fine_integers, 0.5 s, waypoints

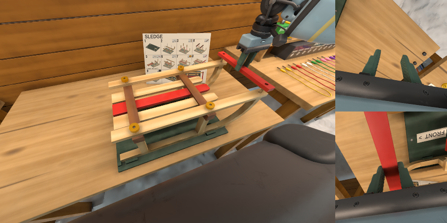R 510 -480 250, 0 0 -100, 0 100 0, 29. L 420 384 313, 0 0 -100, -42 91 0, 44. Base. Head -20 52. Camera 195 -26 514, 58 -21 -79, -34 -94 0
51000,-48002,24970,-25,-31411,-10,2932,41965,38415,31268,-6795,30651,38,4444,0,0,0,-3482,9080

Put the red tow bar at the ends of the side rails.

51011,-48017,24579,-26,-31414,-5,0,41953,38428,31267,-6796,30650,36,4444,14,4,2,-3480,9080
